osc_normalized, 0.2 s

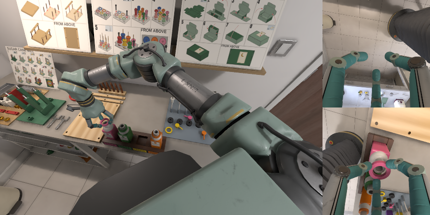R 509 91 189, -2 -3 -100, 61 -79 1, 37, tips 0 -18 146, 25 16 146, -27 17 146. L 269 426 584, 0 0 -100, 5 -100 0, 40, tips 0 28 146, 24 -14 146, -24 -14 146. Head -25 50. Camera 95 -30 691, 58 -28 -77, -43 -90 0

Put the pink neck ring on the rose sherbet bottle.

[-0.001, -0.003, -0.032, 0.000, 0.000, 0.000, 0.68, 0.000, 0.000, 0.000, 0.000, 0.000, 0.000, 0.000, 0.000, 0.000, 0.000, 0.000, 0.000, 0.000, 0.000, 0.000, 0.44, 0.000, 0.000, 0.000, 0.000, 0.000, 0.000, 0.000, 0.000, 0.000, 0.000, 0.000]
